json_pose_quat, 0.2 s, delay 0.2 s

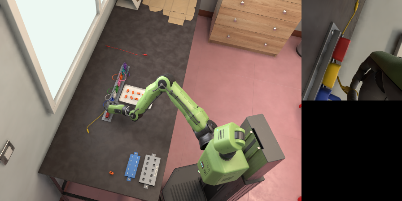R 526 -586 72, 16 -94 -30, 99 17 1, 0, tips 17 38 106, 19 56 109, 7 45 62, -11 43 56. Base. Camera 633 409 1669, -19 -50 -84, -97 25 7
{"arm": {"position": [0.526, -0.586, 0.072], "rotation": [0.456, 0.523, 0.613, -0.379], "gripper": 0.000, "thumb": [0.017, 0.038, 0.106], "index": [0.019, 0.056, 0.109], "middle": [0.007, 0.045, 0.062], "ring": [-0.011, 0.043, 0.056]}, "base": [0.000, 0.000, 0.000]}

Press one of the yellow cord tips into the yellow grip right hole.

{"arm": {"position": [0.526, -0.585, 0.059], "rotation": [0.459, 0.523, 0.608, -0.382], "thumb": [0.018, 0.048, 0.100], "index": [0.020, 0.046, 0.103], "ring": [-0.011, 0.043, 0.055]}}
